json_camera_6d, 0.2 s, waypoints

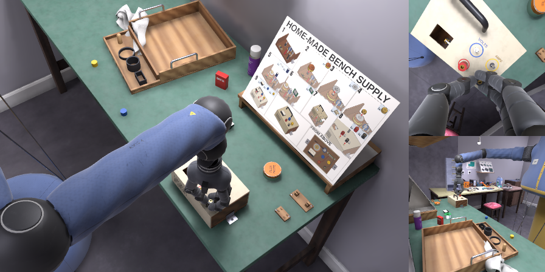R 12 174 1188, 0 60 80, 97 21 -15, 0, tips 0 -11 176, 15 4 176, -15 13 179. Base. Camera 1159, 0 -59 -80
{"arm": {"position": [0.012, 0.174, 1.188], "rotation": [0.261, -0.775, 0.575, 0.965, 0.211, -0.154], "gripper": 0.000, "thumb": [0.000, -0.011, 0.176], "index": [0.015, 0.004, 0.176], "middle": [-0.015, 0.013, 0.179]}, "base": [0.000, 0.000, 0.000]}

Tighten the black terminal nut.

{"arm": {"position": [0.011, 0.175, 1.187], "rotation": [0.401, -0.737, 0.544, 0.916, 0.326, -0.234], "gripper": 0.000, "thumb": [0.000, 0.009, 0.165], "index": [0.015, -0.006, 0.170], "middle": [-0.015, -0.007, 0.170]}, "base": [0.000, 0.000, 0.000]}
